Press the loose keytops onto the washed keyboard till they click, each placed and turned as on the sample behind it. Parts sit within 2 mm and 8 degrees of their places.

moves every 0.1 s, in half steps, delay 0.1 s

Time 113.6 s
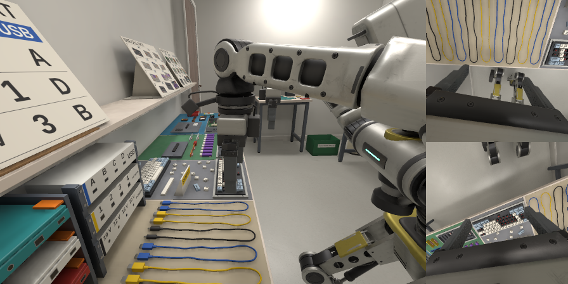C520 R550547424500600500478500402110e604505470 L511550340500600500522500598110e560508289

hold
B500500497
B500500490
B500500479
B500500468
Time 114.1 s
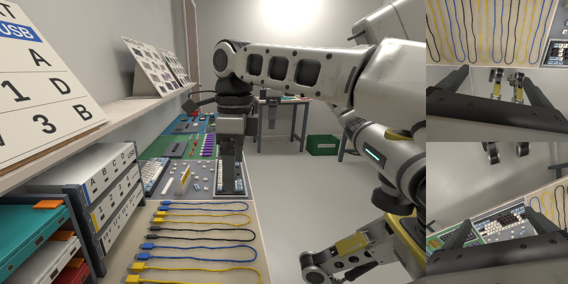C520 R552547426500600500476500403110e606505470 L510550343500600500524500597110e559508290

R501500502 L500500503 B500500459
B500500451
R501500502 B500500443
B500500436
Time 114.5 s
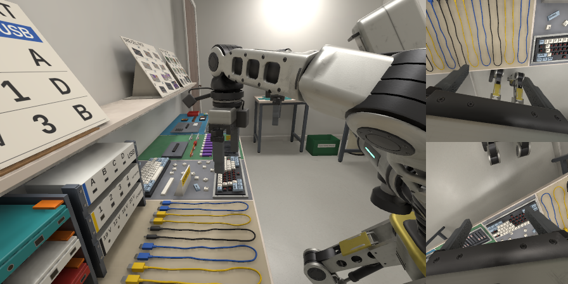C520 R560547436500600500463500407110e619505473 L508550360500600500537500593110e550508300

B500500430
L501500502 B500500426
B500500424
B500500422
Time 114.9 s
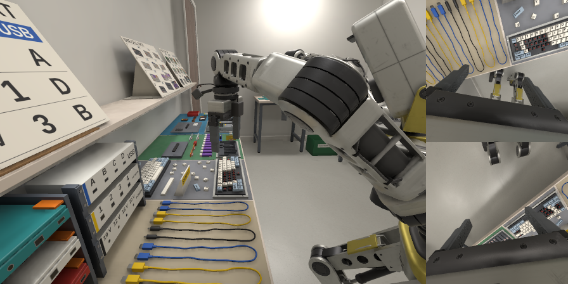C520 R577547451500600500444500417110e641505474 L509550388500600500556500583110e537508319

B500500422
B500500424
B500500427
B500500432
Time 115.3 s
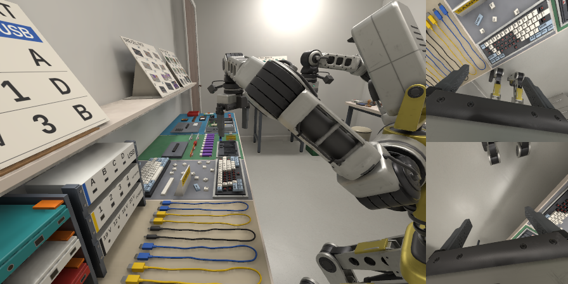C520 R599547462500600500426500433110e666505470 L518550417500600500574500567110e529508344

B500500437
R500500500 B500500444
B500500452
L499500498 B500500461
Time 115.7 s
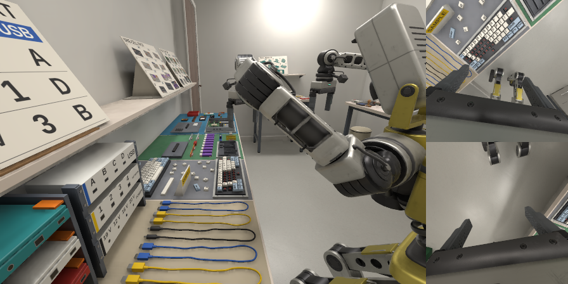C520 R617547467500600500415500448110e686505461 L529550438500600500585500552110e526508365

B500500470
B500500480
R497500500 L497500500 B500500491
B503500497
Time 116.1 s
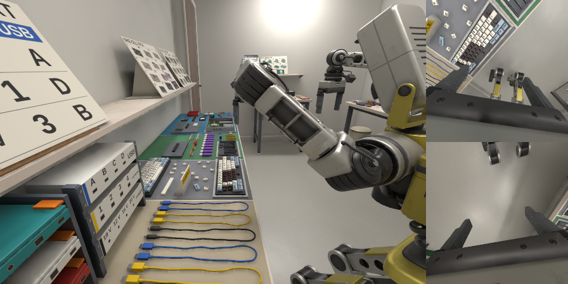C520 R625547469500600500411500455110e695505456 L535550446500600500589500545110e526508376

L499500498 B510500496
B520500492
B530500488
B539499485
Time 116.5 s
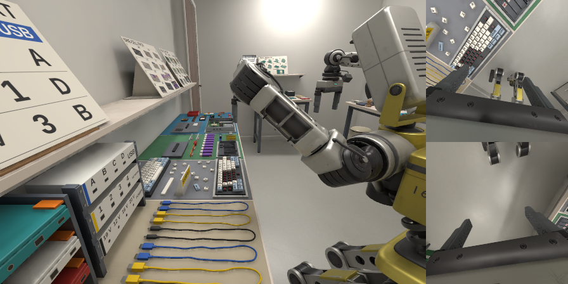C520 R624547474500600500410500457110e694505459 L533549453500600500590500543110e524508381

B546499482
B553499479
B558499477
B562499475
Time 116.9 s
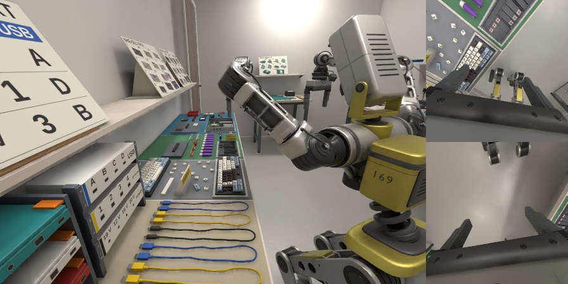C520 R621547494500600500407500462110e690505474 L530549478500600500593500538110e517508405

B565498474
B567498473
B568498473
B566499474
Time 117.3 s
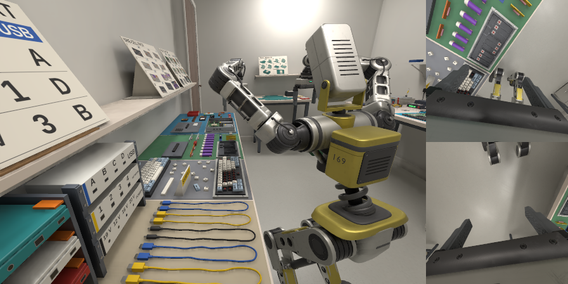C520 R619547521500600500405500470110e687505495 L527550514500600500595500530110e508508441

B563499475
B560499476
B555498478
B548499480
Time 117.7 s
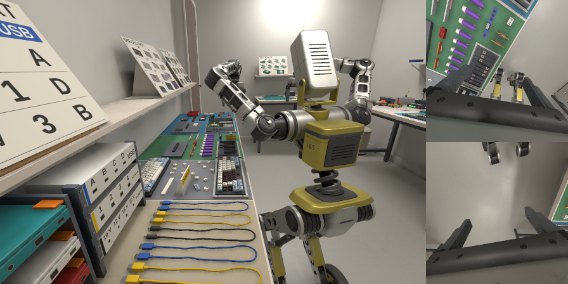C520 R619547548500600500403500477110e685505516 L527550547500600500597500523110e502508476

B541499483
B533500487
B524500491
B515500494
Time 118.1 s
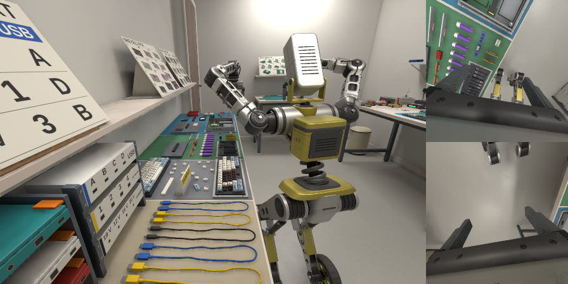C520 R621547564500600500402500482110e684505531 L528550567500600500598500518110e500508500

hold
B501500502
B500500507
B501500513
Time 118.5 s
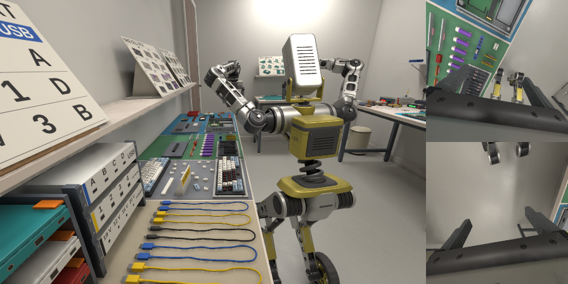C520 R620547566500600500402500482110e684505534 L528550569500600500598500518110e500508504

B501500518
B501500522
L499500498 B502500527
B502500532
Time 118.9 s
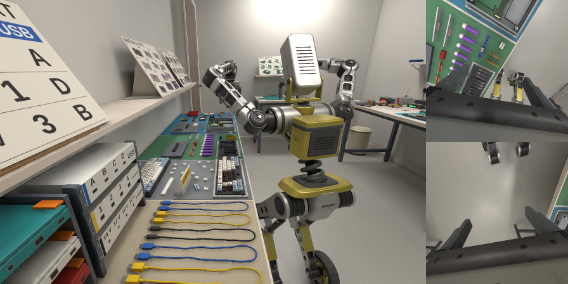C520 R615547567500600500403500476110e681505538 L522550566500600500597500524110e498508500

R497500500 B502500537
B503500541
B503500546
B503500550
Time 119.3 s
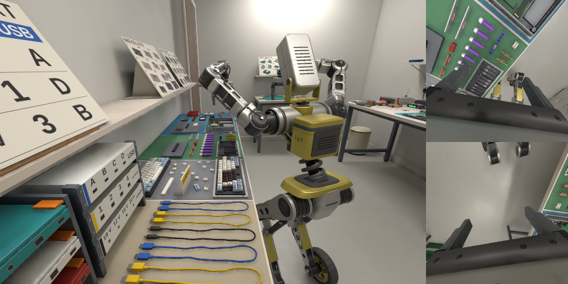C520 R602547569500600500406500465110e672505548 L510550556500600500594500535110e495508489

R500500500 L499500498 B503500554
B503500558
B503500561
B504501565
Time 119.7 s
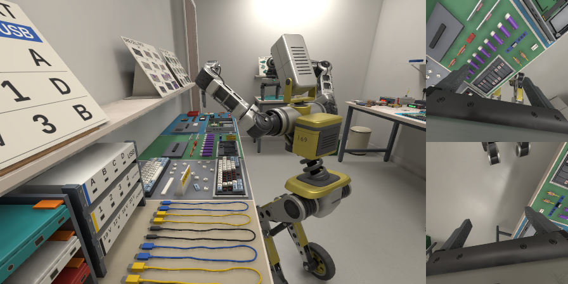C520 R584547569500600500414500449110e657505560 L496550541500600500586500551110e492508472

B504501568
B504500571
B504500573
R500500500 B504500576
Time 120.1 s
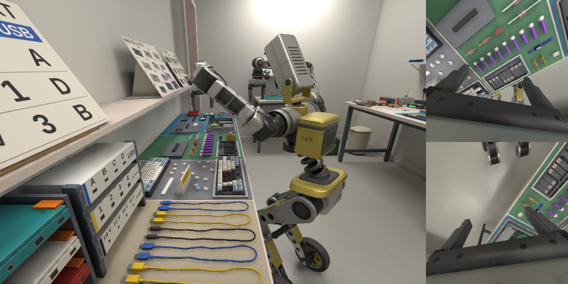C520 R562547565500600500427500432110e636505571 L482550518500600500573500568110e493508451

L499500498 B504500578
B505500580
B505501582
B505501583
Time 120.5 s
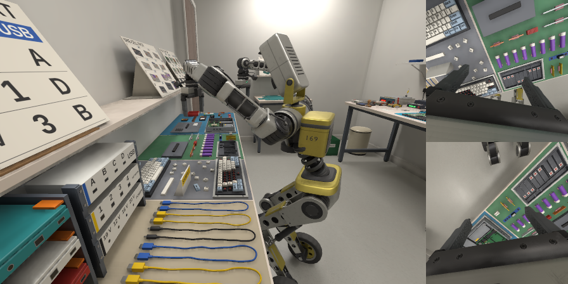C520 R539547554500600500445500416110e609505578 L473550489500600500555500584110e499508427

B505500583
B505500584
R500500500 B504500585
B504501585
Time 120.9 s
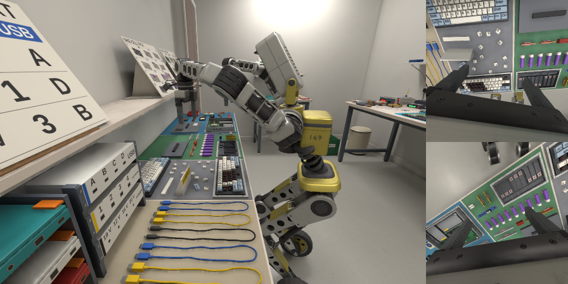C520 R518547537500600500469500405110e580505578 L471550457500600500531500595110e512508404

B505501584
B505500583
B505500582
B504500582
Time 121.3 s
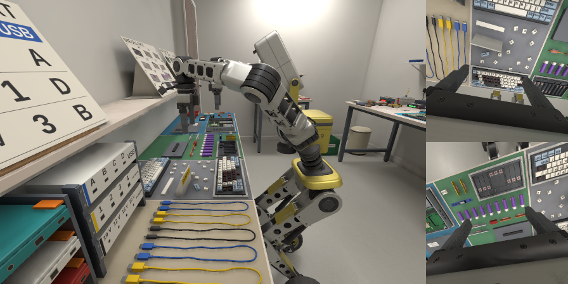C520 R501547512500600500497500400110e545505567 L478550422500600500502500600110e536508381

B504500580
B505500578
B505501576
B504501574
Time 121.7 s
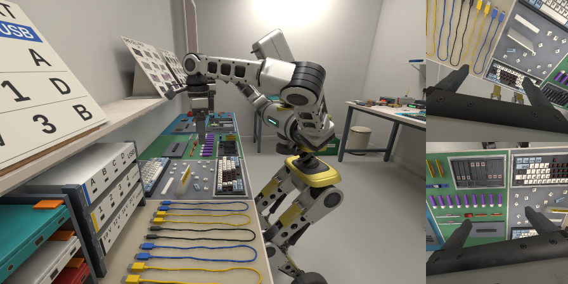C520 R493547491500600500519500402110e527505557 L490550398500600500481500598110e553508372

B504500571
B504500568
B504500565
R500500500 B503500562
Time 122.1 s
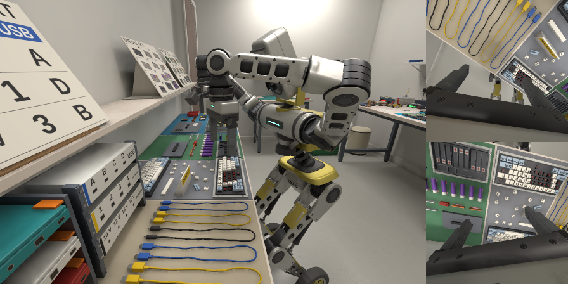C520 R490547468500600500540500408110e508505540 L507550377500600500460500592110e575508365

B503500558
B503500554
L498500501 B503500550
B503501546
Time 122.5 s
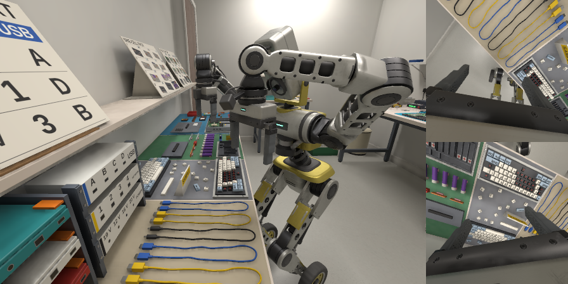C520 R491547450500600500555500417110e496505523 L524550363500600500445500583110e593508363

B502501541
B502500537
R500500503 B502500532
B502500527
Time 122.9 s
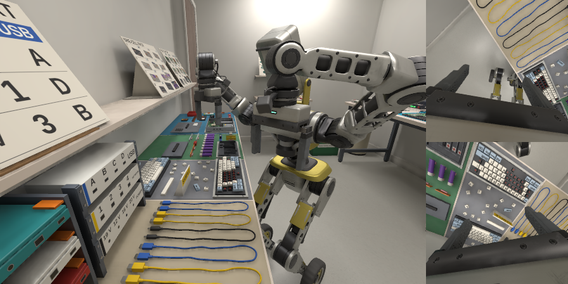C520 R494547437500600500565500424110e489505509 L537550356500600500435500576110e607508364

B501500523
L498500501 B501500518
B501500512
R498500501 B500500507
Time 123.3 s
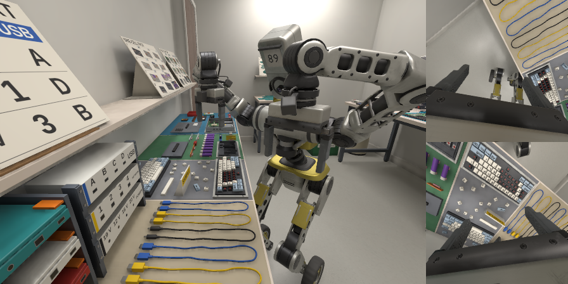C520 R496547431500600500570500429110e486505502 L545550352500600500430500571110e614508365

hold
hold
hold
hold
